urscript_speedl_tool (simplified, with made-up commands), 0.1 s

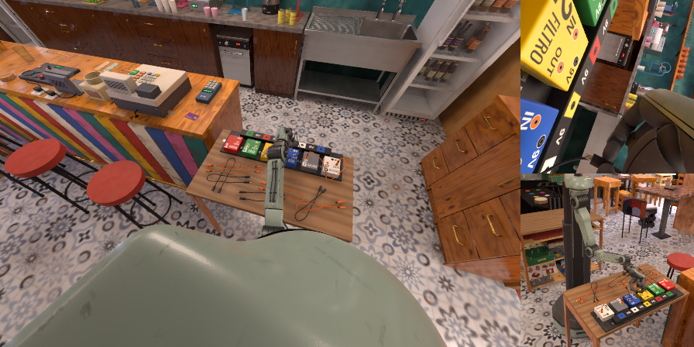R 183 681 673, 79 42 44, -50 2 87, 0, tips 23 42 129, 25 66 131, 8 54 76, -13 52 68. Base. Head 38 57. Camera 817, 0 84 55, 100 0 0

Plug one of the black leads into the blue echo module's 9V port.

speedl(in_tool([0.002, 0.003, 0.006, 0.00, 0.00, 0.00]), a=5)
rq_move(254)
set_thumb([0.000, 0.000, 0.000])
set_index([0.000, 0.000, 0.000])
set_middle([0.000, 0.000, 0.000])
set_ring([0.000, 0.000, 0.000])
set_base([0.000, 0.000, 0.00])
set_head([0.00, 0.00])
